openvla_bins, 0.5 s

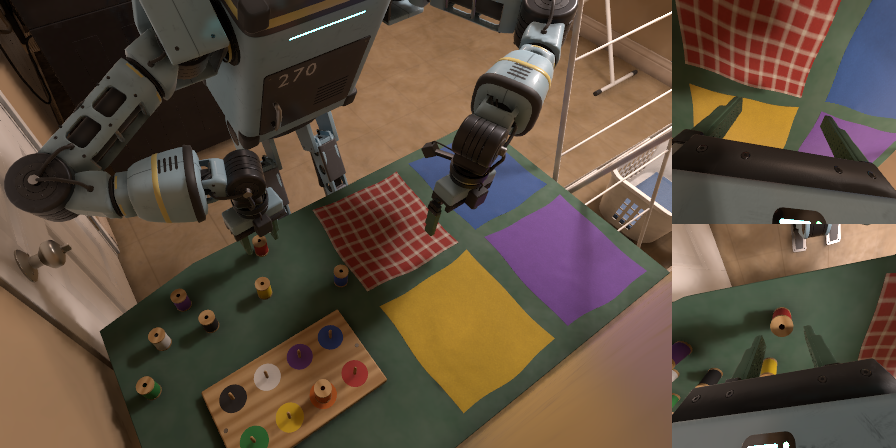R -160 36 940, 1 58 81, 80 -49 34, 54. L 239 -18 899, 0 58 81, 82 -46 33, 110. Base. Camera 1645, 0 -58 -81

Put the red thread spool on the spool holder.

124 142 159 128 128 128 119 128 128 128 128 128 128 255 128 128 128
